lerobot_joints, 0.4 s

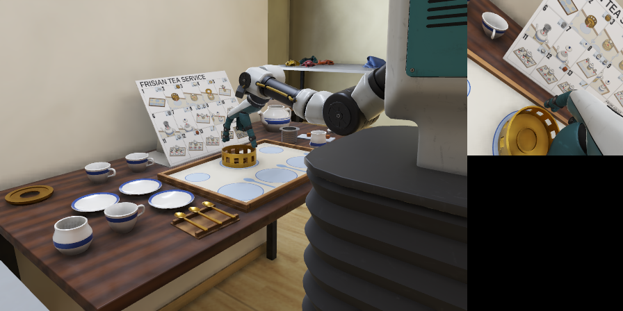R joints 45 9 62 9 -67 -5, 667 -308 84, 0 0 -100, 100 0 0, 96, tips 15 -13 123, 23 105 125, 6 107 125, -10 40 72, -22 39 66. Torso joints 330. Base. Camera -120 546 396, 66 -69 -30, -73 -68 -2
{"j1.pos": 44.9, "j2.pos": 8.9, "j3.pos": 61.9, "j4.pos": 9.3, "j5.pos": -67.4, "j6.pos": -4.5, "grip.pos": 100, "thumb_x.pos": 15.0, "thumb_y.pos": -12.8, "thumb_z.pos": 122.7, "index_x.pos": 23.5, "index_y.pos": 104.6, "index_z.pos": 124.7, "middle_x.pos": 6.1, "middle_y.pos": 107.1, "middle_z.pos": 125.4, "ring_x.pos": -10.3, "ring_y.pos": 40.1, "ring_z.pos": 71.7, "little_x.pos": -22.0, "little_y.pos": 38.5, "little_z.pos": 65.7, "t1.pos": 330.0, "forward.pos": 0.0, "left.pos": 0.0, "turn_left.pos": 0.0}

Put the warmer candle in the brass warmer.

{"j1.pos": 44.1, "j2.pos": 10.4, "j3.pos": 65.2, "j4.pos": 10.8, "j5.pos": -70.0, "j6.pos": -4.7, "grip.pos": 82, "thumb_x.pos": 14.9, "thumb_y.pos": 1.9, "thumb_z.pos": 124.4, "index_x.pos": 23.5, "index_y.pos": 92.3, "index_z.pos": 125.1, "middle_x.pos": 6.3, "middle_y.pos": 94.6, "middle_z.pos": 125.5, "ring_x.pos": -10.3, "ring_y.pos": 39.6, "ring_z.pos": 66.2, "little_x.pos": -21.0, "little_y.pos": 38.8, "little_z.pos": 59.7, "t1.pos": 330.0, "forward.pos": 0.0, "left.pos": 0.2, "turn_left.pos": 0.0}
